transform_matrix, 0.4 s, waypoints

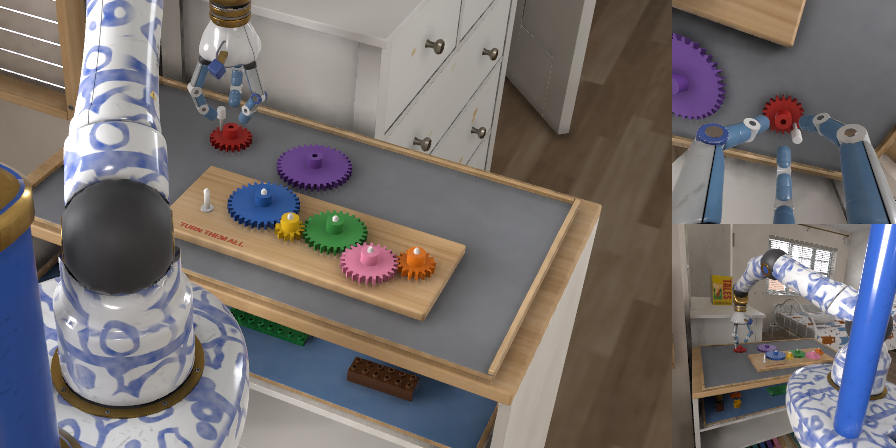R 643 195 68, -1 0 -100, 23 97 0, 39, tips 0 -28 146, 24 14 146, -24 14 146. Base. Camera -632 -518 963, 74 30 -61, 42 -91 5
matrix: -0.974 0.228 -0.009 0.643 0.228 0.974 0.001 0.195 0.009 -0.001 -1.000 0.068; gripper: 0.039; thumb: 0.000 -0.028 0.146; index: 0.024 0.014 0.146; middle: -0.024 0.014 0.146
base: 0.000 0.000 0.000

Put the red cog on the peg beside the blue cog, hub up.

matrix: -0.997 0.072 -0.006 0.643 0.072 0.997 0.004 0.195 0.007 0.003 -1.000 0.046; gripper: 0.040; index: 0.025 0.014 0.146
